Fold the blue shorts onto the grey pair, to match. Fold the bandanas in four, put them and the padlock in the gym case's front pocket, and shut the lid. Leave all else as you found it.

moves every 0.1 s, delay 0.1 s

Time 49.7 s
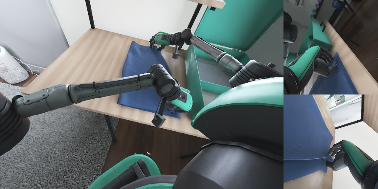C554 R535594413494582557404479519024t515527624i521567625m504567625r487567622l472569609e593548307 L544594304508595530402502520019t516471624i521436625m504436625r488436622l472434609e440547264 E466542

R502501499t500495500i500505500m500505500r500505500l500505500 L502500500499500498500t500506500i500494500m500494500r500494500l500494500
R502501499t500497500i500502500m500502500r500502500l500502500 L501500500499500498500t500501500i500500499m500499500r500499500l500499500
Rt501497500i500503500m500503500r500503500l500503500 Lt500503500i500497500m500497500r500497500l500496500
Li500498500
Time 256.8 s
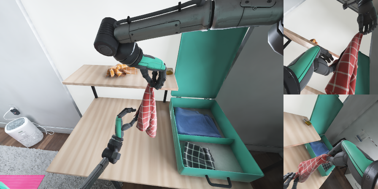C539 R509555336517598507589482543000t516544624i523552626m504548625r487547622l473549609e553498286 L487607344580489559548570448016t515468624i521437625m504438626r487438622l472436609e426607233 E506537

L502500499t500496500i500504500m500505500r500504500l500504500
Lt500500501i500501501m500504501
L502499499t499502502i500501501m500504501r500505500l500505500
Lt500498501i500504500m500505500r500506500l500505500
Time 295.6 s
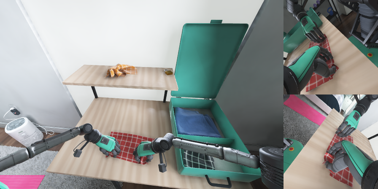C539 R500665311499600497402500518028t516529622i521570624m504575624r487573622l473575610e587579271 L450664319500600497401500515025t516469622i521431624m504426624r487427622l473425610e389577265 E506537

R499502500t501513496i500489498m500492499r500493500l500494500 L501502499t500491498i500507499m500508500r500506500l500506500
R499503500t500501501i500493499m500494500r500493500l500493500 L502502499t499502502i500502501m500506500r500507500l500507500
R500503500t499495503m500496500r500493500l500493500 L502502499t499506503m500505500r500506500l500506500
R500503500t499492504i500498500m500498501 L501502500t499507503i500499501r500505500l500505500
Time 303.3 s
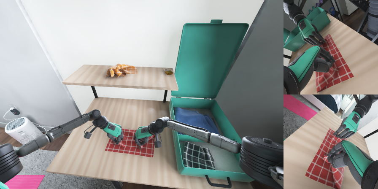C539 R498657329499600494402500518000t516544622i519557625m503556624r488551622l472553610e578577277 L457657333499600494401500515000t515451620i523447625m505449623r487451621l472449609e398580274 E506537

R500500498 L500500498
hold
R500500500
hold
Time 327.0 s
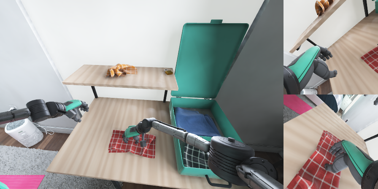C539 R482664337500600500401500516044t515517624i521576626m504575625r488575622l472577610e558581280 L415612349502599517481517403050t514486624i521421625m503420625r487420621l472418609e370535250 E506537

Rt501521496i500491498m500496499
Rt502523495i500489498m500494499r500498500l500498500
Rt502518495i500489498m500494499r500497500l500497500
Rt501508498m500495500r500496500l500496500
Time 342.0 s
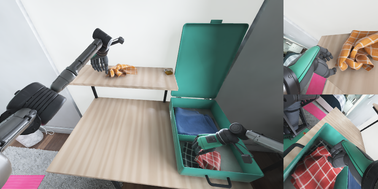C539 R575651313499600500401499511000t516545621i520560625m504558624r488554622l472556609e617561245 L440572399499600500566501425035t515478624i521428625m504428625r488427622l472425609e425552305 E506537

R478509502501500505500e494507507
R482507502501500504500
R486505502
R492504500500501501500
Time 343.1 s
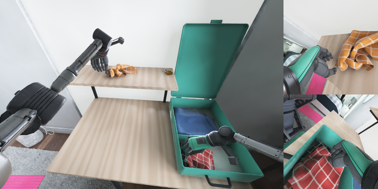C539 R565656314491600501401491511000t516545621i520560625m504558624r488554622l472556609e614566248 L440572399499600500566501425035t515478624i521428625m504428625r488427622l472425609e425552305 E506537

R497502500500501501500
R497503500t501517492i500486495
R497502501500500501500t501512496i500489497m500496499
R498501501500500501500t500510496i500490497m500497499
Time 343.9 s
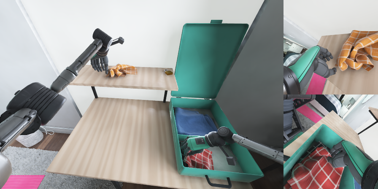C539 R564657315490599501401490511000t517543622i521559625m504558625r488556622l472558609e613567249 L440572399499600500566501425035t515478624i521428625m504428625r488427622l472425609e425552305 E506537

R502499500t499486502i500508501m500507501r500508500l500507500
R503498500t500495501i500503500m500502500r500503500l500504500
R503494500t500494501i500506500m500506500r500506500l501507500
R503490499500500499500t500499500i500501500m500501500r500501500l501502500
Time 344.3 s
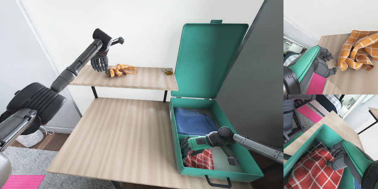C539 R565657314490599501401490511021t515529625i521564626m504564625r488565622l472566610e613567248 L440572399499600500566501425035t515478624i521428625m504428625r488427622l472425609e425552305 E506537

R504483500500501498500t500496500i500505500m500505500r500505500l500505500
R504476500500502497500t500499500i500501500m500501500r500501500l500501500
R504471500500504497500t500497500i500503500m500504500r500504500l500504500
R504468500499506497500i500502500m500502500r500502500
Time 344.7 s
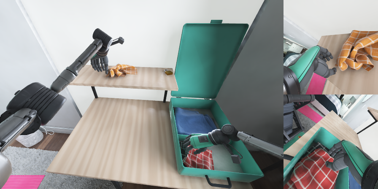C539 R566650314492600501401492513028t515526625i521568626m504568625r488569622l472571610e616563246 L440572399499600500566501425035t515478624i521428625m504428625r488427622l472425609e425552305 E506537

R504467500499508497500
R504467500499510498500
R504467501499511498500
R503469501498512498500
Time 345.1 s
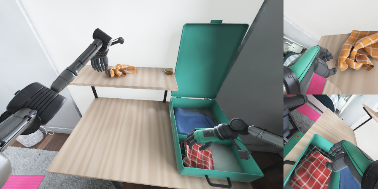C539 R568637314497600501403497524031t515524625i521570626m504570625r488571622l473573610e620555241 L440572399499600500566501425035t515478624i521428625m504428625r488427622l472425609e425552305 E506537

R501472502498512500500
R500476502497513501500
R498480503496514503500
R497483503495515504500
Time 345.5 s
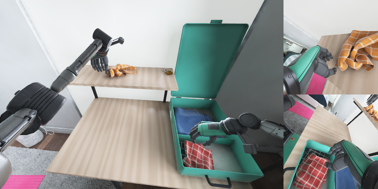C539 R569625315497600498409498541031t515524625i521570626m504570625r488571622l473573610e622549236 L440572399499600500566501425035t515478624i521428625m504428625r488427622l472425609e425552305 E506537

R496485504495516505500
R496486504495516506500
R495487504495516506500
R495486504495516506500
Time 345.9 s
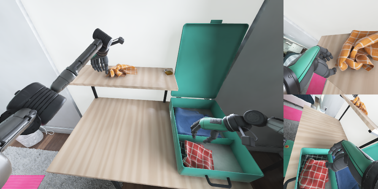C539 R567618316489599493421496561031t515524625i521570626m504570625r488571622l473573610e623547234 L440572399499600500566501425035t515478624i521428625m504428625r488427622l472425609e425552305 E506537

R496486504495516506500
R496487504495516506500
R495487504495516506500
R495487504495516506500
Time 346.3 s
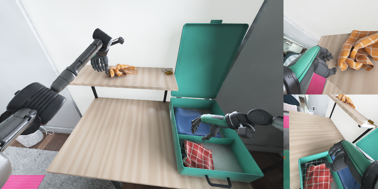C539 R565613318479597490437495578031t515524625i521570626m504570625r488571622l473573610e624545232 L440572399499600500566501425035t515478624i521428625m504428625r488427622l472425609e425552305 E506537

R496487503494516506500
R496487503494516506500
R496487503495516505500
R496488503496515505500
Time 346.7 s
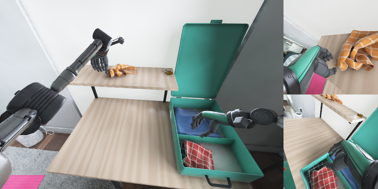C539 R562607319468594488457497590031t515524625i521570626m504570625r488571622l473573610e624544230 L440572399499600500566501425035t515478624i521428625m504428625r488427622l472425609e425552305 E506537

R496490502496512504500
R497492502497509503500
R499495501498505502500
R499498501499503501500
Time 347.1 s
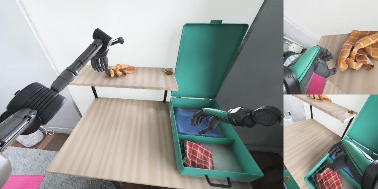C539 R561603320460591490474500597031t515524625i521570626m504570625r488571622l473573610e624542229 L440572399499600500566501425035t515478624i521428625m504428625r488427622l472425609e425552305 E506537

R500499500
hold
hold
hold
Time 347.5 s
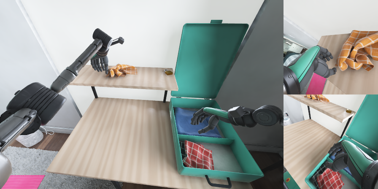C539 R561602321459591490477500597031t515524625i521570626m504570625r488571622l473573610e624542229 L440572399499600500566501425035t515478624i521428625m504428625r488427622l472425609e425552305 E506537

hold
R501501500500502500500
R503502499499506499500
R505503498498509498500
R507504498497513497500
R509506498496516496500l500499500
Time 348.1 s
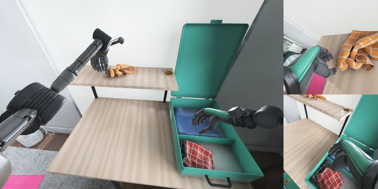C539 R562603320460591492484502599031t515524625i521570626m504570625r488571622l473573610e625542228 L440572399499600500566501425035t515478624i521428625m504428625r488427622l472425609e425552305 E506537

R510506498496518496500
R511506498496519495500
R511506499496520495500
R510506499496520495500
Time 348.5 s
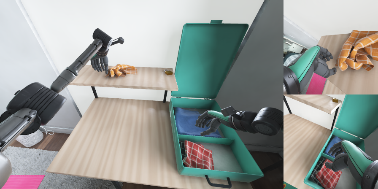C539 R566606320464593496509507599031t515524625i521570626m504570625r488571622l473572610e625541226 L440572399499600500566501425035t515478624i521428625m504428625r488427622l472425609e425552305 E506537

R510506499496520496500
R511506498495520496500
R511507498495519495500
R510507498496519495500i500499500m500499500r500499500e499503511
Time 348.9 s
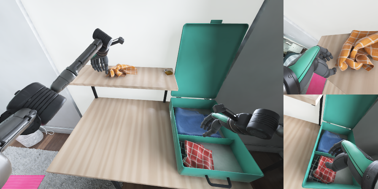C539 R571609319469595501538512592031t515524625i521570626m504570625r488571622l473572610e625542228 L440572399499600500566501425035t515478624i521428625m504428625r488427622l472425609e425552305 E506537

R510507499496519495500
R510506499496520496500
R511508499495520497500
R511509499496520497500
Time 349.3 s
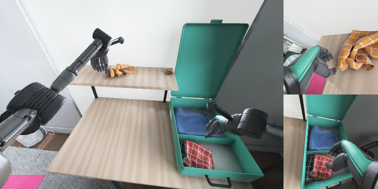C539 R576611319476597503563514577030t515524625i521569626m504569625r488570622l473572610e624544233 L440572399499600500566501425035t515478624i521428625m504428625r488427622l472425609e425552305 E506537

R510510499496520498500
R510511499496520499500
R510512499496520500500
R510512499497520500500
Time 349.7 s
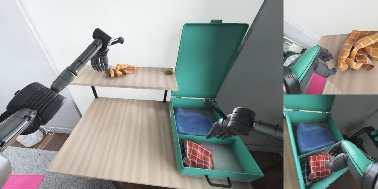C539 R580616318479598504582516554030t515524625i521569626m504569625r488570622l473572610e622547238 L440572399499600500566501425035t515478624i521428625m504428625r488427622l472425609e425552305 E506537

R511511499497520500500
R511511499497520500500
R510512499497520500500
R510512499497520500500
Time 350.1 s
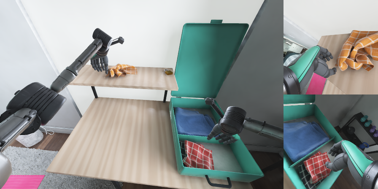C539 R585620318480598506594518528030t515524625i521569626m504569625r488570622l473572610e621551242 L440572399499600500566501425035t515478624i521428625m504428625r488427622l472425609e425552305 E506537

R510511500497520501500
R511511500497520501500
R511512499497520500500e495505510
R510512499497520500500e495504511
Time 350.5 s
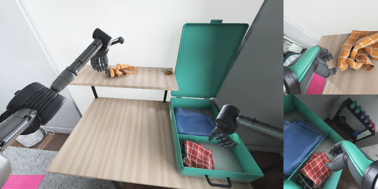C539 R589625318480598507598520498030t515524625i521569626m504569625r488570622l473572610e619554246 L440572399499600500566501425035t515478624i521428625m504428625r488427622l472425609e425552305 E506537

R509513499497519500500 Le497497500
R509516500497518500500
R508523501498514500500
R505530502499510500500
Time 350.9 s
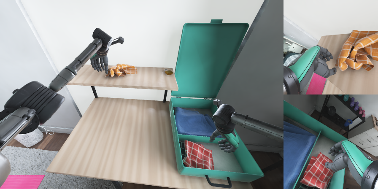C539 R593631318483598509594519471030t515524625i521569626m504569625r488570622l473572610e617556250 L440572399499600500566501425035t515478624i521428625m504428625r488427622l472425609e425551305 E506537

R503536502499506500500
R501539503
R500535503
R500528502
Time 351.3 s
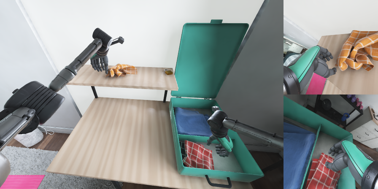C539 R595646319483598508590519461030t515524625i521569626m504569625r488570622l473572610e612563254 L440572399499600500566501425035t515478624i521428625m504428625r488427622l472425609e425551305 E506537

R500517501
R500508500
R500502500
hold
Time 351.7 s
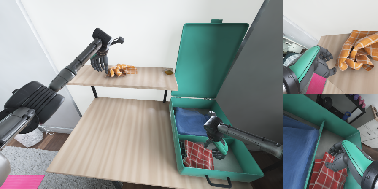C539 R595654319483598508590519461030t515524625i521569626m504569625r488570622l473572610e610567255 L440572399499600500566501425035t515478624i521428625m504428625r488427622l472425609e425551305 E506537

R500500500
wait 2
R499501500
R498503500
R498505499
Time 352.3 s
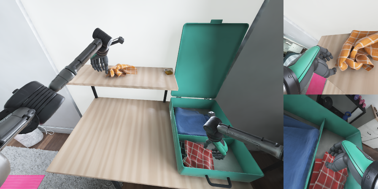C539 R595655319483598509590519461030t515524625i521569626m504569625r488570622l473572610e610567255 L440572399499600500566501425035t515478624i521428625m504428625r488427622l472425609e425551305 E506537

R498505499500501500500
R498505499
R498505499
R498506499
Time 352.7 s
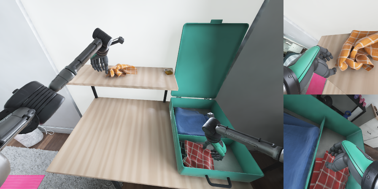C539 R594657319483598509590519460030t515524625i521569626m504569625r488570622l473572610e609568256 L440572399499600500566501425035t515478624i521428625m504428625r488427622l472425609e425551305 E506537

R499506500
R499505500
R500505500
R500505500
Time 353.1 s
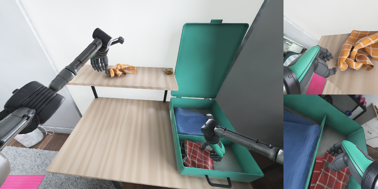C539 R593659319483598509590519460030t515524625i521569626m504569625r488570622l473572610e608569256 L440572399499600500566501425035t515478624i521428625m504428625r488427622l472425609e425551305 E506537

R500505500
R499505500
R500500500
hold
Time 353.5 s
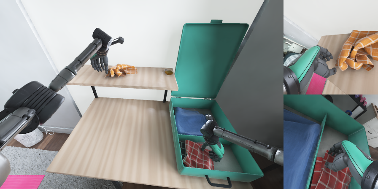C539 R594661319484598509590519460030t515524625i521568625m504569625r488570622l473572610e607570257 L440572399499600500566501425035t515478624i521428625m504428625r488427622l472425609e425551306 E506537

R500500500i500502500
Ri500501500
hold
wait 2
Ri501501500
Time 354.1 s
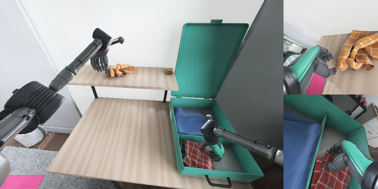C539 R594661319483598509590519460030t515524625i521569625m504569625r488570622l473572610e607570256 L440572399499600500566501425035t515478624i521428625m504428625r488427622l472425609e425551305 E506537

hold
R499501500
Ri500501500
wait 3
Rm501501500
hold
hold
R499501501501499500500
R499501502501497500500i499501501
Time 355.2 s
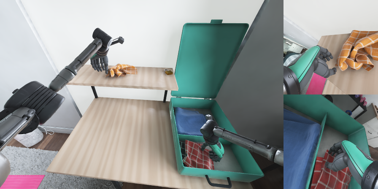C539 R593661319484598509590519460031t515524625i521570625m505569625r488570622l473572610e607570257 L440572399499600500566501425035t515478624i521428625m504428625r488427622l472425609e425551305 E506537

R498501503501496500500
R498501504501495500500m499501501
R497501505501495500500m499500500
R497500505501495500500
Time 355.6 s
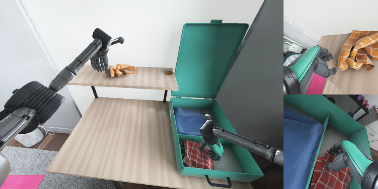C539 R593661321484598509592519466031t515524625i520569626m504570625r488570622l473572610e607570257 L440572399499600500566501425035t515478624i521428625m504428625r488427622l472425609e425551306 E506537

R497500504501495500500
R498501504501495500500i501500500
R498500504501496500500
R498500504501496500500
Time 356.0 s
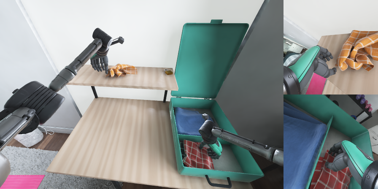C539 R592661322483598509594518472030t515524625i521569626m504569625r488570622l473572610e607570257 L440572399499600500566501425035t515478624i521428625m504428625r488427622l472425609e425551305 E506537

R497500504501495499500
R498500504501495499500
R498500504501496500500
R498500504501496500500
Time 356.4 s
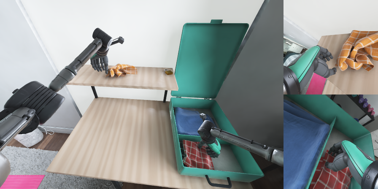C539 R591661324484598509596518479030t515524625i521569626m504569625r488570622l473572610e607570257 L440572399499600500566501425035t515478624i521428625m504428625r488427622l472425609e425551305 E506537

R498500504501496500500i500501499
R498500504501495500500
hold
R499500501m501500501
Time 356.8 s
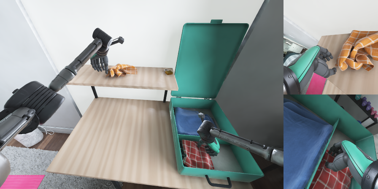C539 R590661326483598509597518485031t515524625i521570625m504569625r488570622l473572610e606570258 L440572399499600500566501425035t515478624i521428625m504428625r488427622l472425609e425551305 E506537

Ri500499501
hold
Rm500501500
R500497500
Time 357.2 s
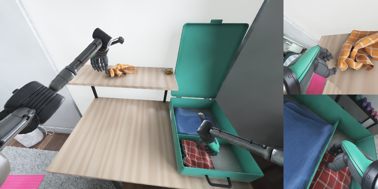C539 R590661326483598509597518485030t515524625i521569626m505569626r488570622l473572610e606570258 L440572399499600500566501425035t515478624i521428625m504428625r488427622l472425609e425551305 E506537

R500493499500500499500
R501484498
R502477496
R503474494499500500500
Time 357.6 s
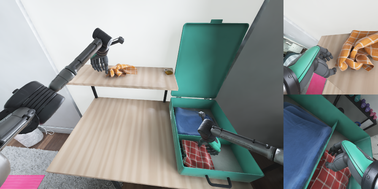C539 R590656325484598509597517485031t515524625i521569626m504570625r488570622l473572610e607569257 L440572399499600500566501425035t515478624i521428625m504428625r488427622l472425609e425551305 E506537

R505474492
R504479492
R503486494
R502494497
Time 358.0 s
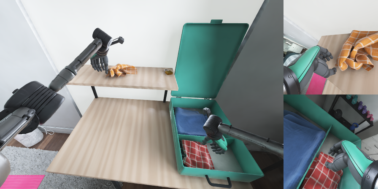C539 R592647322484598509597517485031t515524625i521569626m504570625r488570622l473572610e612564253 L440572399499600500566501425035t515478624i521428625m504428625r488427622l472425609e425551305 E506537

R501498499
hold
hold
R500498500500499500500
R499494500500498500500 L500500500
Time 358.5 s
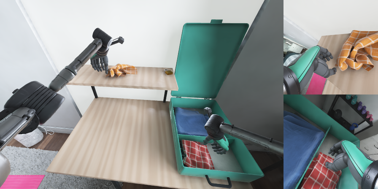C539 R592646321484598509597517485031t515524625i521569626m504570625r488570622l473572610e613563252 L440572399499600500566501425035t515478624i521428625m504428625r488427622l472425609e425551305 E506537

R499486500501496500500 L500501500
R498478500502494500500i500501500r500501500 L501502500
R496469500502492499500 L501503500
R494462501502489499500l500501500e509482494 L501503500
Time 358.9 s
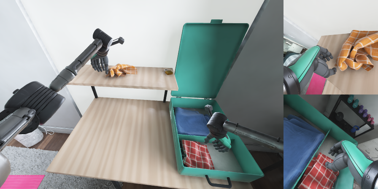C539 R591639321484598509598517492031t515524625i521569626m504570625r488570622l473572610e615561251 L440573399499600500566501425035t515478624i521428625m504428625r488427622l472425609e425551305 E506537

R493461501503487499500 L500503500500499499500
R491465501503485500500 L500503500
R488472501504484500500 L501503500
R485478501505483500500 L501503500
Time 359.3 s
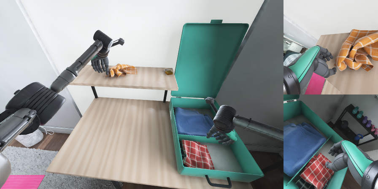C539 R588624322483598510598516512031t515524625i521570626m504570625r488571622l473573610e618554247 L441574399500600500566500425035t515478624i521428625m504428625r488427622l472425609e425552305 E506537

R483483501505482500500
R482485501505481501500 L500502500
R482486502506481501500 L500502500
R482486502506482501500
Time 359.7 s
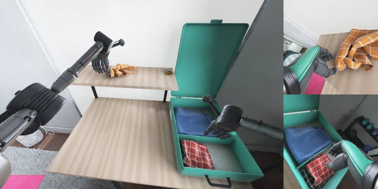C539 R581617323480597512591514539031t515524625i521570626m504570625r488571622l473573610e620551243 L441576400500600500566500425035t515478624i521428625m504428625r488427622l472425609e425552305 E506537

R482487501506482500500 L500501500
R482487501506481500500 L500502500
R482487501506481501500 L500503500
R482486502506481501500 L501502500
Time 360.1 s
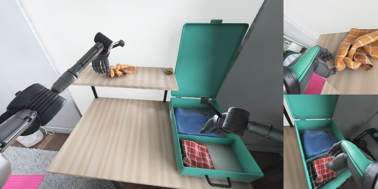C539 R573611324476596515577509563031t515524625i521570626m504570625r488571622l473573610e622549240 L441576400500600500566500425035t515478624i521428625m504428625r488427622l472425609e425552305 E506537

R482486502506482501500 L501502500
R482486502506482501500 L500502499
R481487502506482501500 L500502499
R481488502506482503500 L500502500
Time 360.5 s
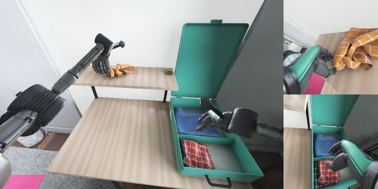C539 R565606325472595515558504581031t515524625i521570626m504570625r488571622l473573610e623547236 L441577399500600500566500425035t515478624i521428625m504428625r488427622l472425609e425553305 E506537

R479491503505483506500 L500502500
R477493504504484508500 L500503500
R475495505504486511500 L500503500
R473497506504486513500 L500503500
